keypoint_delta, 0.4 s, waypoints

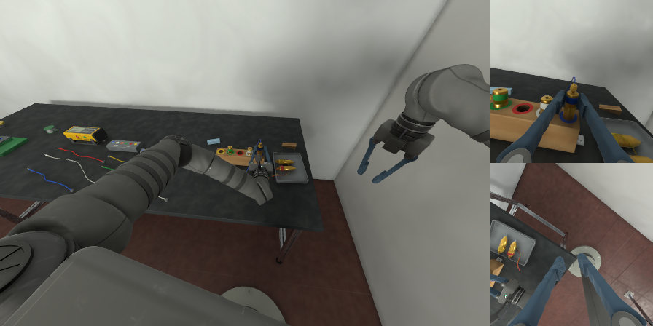R 386 383 327, 0 100 0, 61 0 -79, 28. L 75 527 604, 6 0 100, 100 0 -6, 24. Camera 628, 0 72 70, 100 0 0

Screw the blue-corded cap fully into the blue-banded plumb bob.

R394499546485500475519499525 L499438485478501500525501498
